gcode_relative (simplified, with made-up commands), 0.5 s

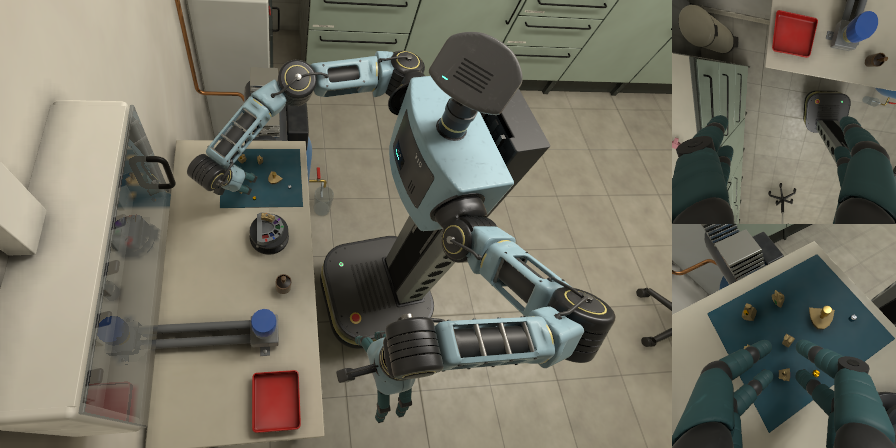R 509 -175 57, -37 -42 -83, -75 67 0, 24, tips 19 -20 131, 19 20 131, -19 21 131, -19 -21 131. L 342 456 339, 0 0 -100, 0 -100 0, 112, tips 19 66 131, 19 -66 131, -19 -66 131, -19 66 131. Base. Camera 536 536 1133, -21 -42 -88, -96 24 12

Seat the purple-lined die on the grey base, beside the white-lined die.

T1 G91 G1 X0.4 Y0.0 Z-19.5 A0.0 B0.0 C0.0 S17.5
T1 M100 (thumb) 0.0 6.0 0.0
T1 M100 (index) 0.0 -5.5 0.0
T1 M100 (middle) 0.0 -4.3 0.1
T1 M100 (ring) 0.0 4.4 0.1
